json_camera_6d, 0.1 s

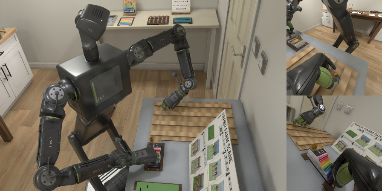R 45 309 1252, 34 51 79, 86 -51 -4, 0, tips 21 44 80, 17 48 125, 6 44 74, -10 40 66, -22 38 60. L 131 53 1552, -23 35 91, 73 -56 40, 14, tips 15 -25 124, 16 -65 125, 6 -44 74, -10 -40 65, -21 -39 59. Base. Camera 1069, -7 -78 -63
{"right": {"position": [0.045, 0.309, 1.252], "rotation": [-0.377, -0.692, 0.616, 0.861, -0.507, -0.044], "gripper": 0.000, "thumb": [0.021, 0.044, 0.080], "index": [0.017, 0.048, 0.125], "middle": [0.006, 0.044, 0.074], "ring": [-0.010, 0.040, 0.066], "little": [-0.022, 0.038, 0.060]}, "left": {"position": [0.131, 0.053, 1.552], "rotation": [-0.646, -0.753, 0.125, 0.726, -0.557, 0.403], "gripper": 0.014, "thumb": [0.015, -0.025, 0.124], "index": [0.016, -0.065, 0.125], "middle": [0.006, -0.044, 0.074], "ring": [-0.010, -0.040, 0.065], "little": [-0.021, -0.039, 0.059]}, "base": [0.000, 0.000, 0.000]}

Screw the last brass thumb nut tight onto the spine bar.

{"right": {"position": [0.045, 0.308, 1.252], "rotation": [-0.377, -0.692, 0.615, 0.861, -0.507, -0.044], "gripper": 0.000, "thumb": [0.021, 0.044, 0.080], "index": [0.017, 0.048, 0.125], "middle": [0.006, 0.044, 0.074], "ring": [-0.010, 0.040, 0.067], "little": [-0.022, 0.038, 0.060]}, "left": {"position": [0.131, 0.054, 1.553], "rotation": [-0.647, -0.753, 0.125, 0.727, -0.558, 0.401], "gripper": 0.014, "thumb": [0.014, -0.026, 0.124], "index": [0.015, -0.068, 0.125], "middle": [0.006, -0.043, 0.075], "ring": [-0.010, -0.040, 0.066], "little": [-0.021, -0.039, 0.060]}, "base": [0.000, 0.000, 0.000]}
